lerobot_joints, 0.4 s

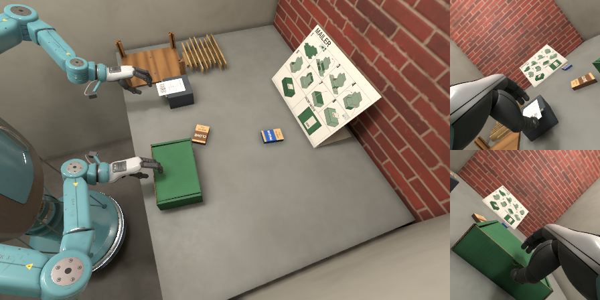R joints 73 32 -97 122 -11 -96 98, 529 -104 866, 54 -6 -84, 83 -8 55, 48, tips 15 15 124, 21 78 126, 4 78 125. L joints 78 63 -88 126 0 -60 92, 572 238 922, 53 -7 -84, -85 -1 -53, 40, tips 15 -19 124, 21 -73 125, 4 -75 125. Torso joints 244. Base. Camera 622 -494 1617, 20 46 -87, 94 -33 5
{"right_j1.pos": 73.1, "right_j2.pos": 31.9, "right_j3.pos": -97.4, "right_j4.pos": 121.8, "right_j5.pos": -10.7, "right_j6.pos": -96.4, "right_j7.pos": 98.2, "right_grip.pos": 50, "right_thumb_x.pos": 14.9, "right_thumb_y.pos": 14.9, "right_thumb_z.pos": 124.2, "right_index_x.pos": 21.0, "right_index_y.pos": 78.4, "right_index_z.pos": 125.5, "right_middle_x.pos": 4.4, "right_middle_y.pos": 78.2, "right_middle_z.pos": 124.9, "left_j1.pos": 78.3, "left_j2.pos": 63.5, "left_j3.pos": -88.5, "left_j4.pos": 125.8, "left_j5.pos": -0.2, "left_j6.pos": -59.7, "left_j7.pos": 92.3, "left_grip.pos": 42, "left_thumb_x.pos": 15.2, "left_thumb_y.pos": -18.7, "left_thumb_z.pos": 124.2, "left_index_x.pos": 20.8, "left_index_y.pos": -73.1, "left_index_z.pos": 125.2, "left_middle_x.pos": 4.0, "left_middle_y.pos": -74.7, "left_middle_z.pos": 125.1, "t1.pos": 244.2, "forward.pos": 0.0, "left.pos": 0.0, "turn_left.pos": 0.0}

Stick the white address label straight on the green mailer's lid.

{"right_j1.pos": 73.1, "right_j2.pos": 32.0, "right_j3.pos": -97.5, "right_j4.pos": 121.8, "right_j5.pos": -10.7, "right_j6.pos": -96.4, "right_j7.pos": 98.2, "right_grip.pos": 50, "right_thumb_x.pos": 14.9, "right_thumb_y.pos": 15.0, "right_thumb_z.pos": 124.2, "right_index_x.pos": 21.0, "right_index_y.pos": 78.6, "right_index_z.pos": 125.5, "right_middle_x.pos": 4.6, "right_middle_y.pos": 77.7, "right_middle_z.pos": 124.9, "left_j1.pos": 74.0, "left_j2.pos": 68.8, "left_j3.pos": -88.0, "left_j4.pos": 125.9, "left_j5.pos": -12.3, "left_j6.pos": -56.7, "left_j7.pos": 95.7, "left_grip.pos": 33, "left_thumb_x.pos": 15.2, "left_thumb_y.pos": -21.9, "left_thumb_z.pos": 124.2, "left_index_x.pos": 20.8, "left_index_y.pos": -69.7, "left_index_z.pos": 125.2, "left_middle_x.pos": 3.9, "left_middle_y.pos": -69.7, "left_middle_z.pos": 125.1, "t1.pos": 244.3, "forward.pos": -0.1, "left.pos": 0.0, "turn_left.pos": 0.0}
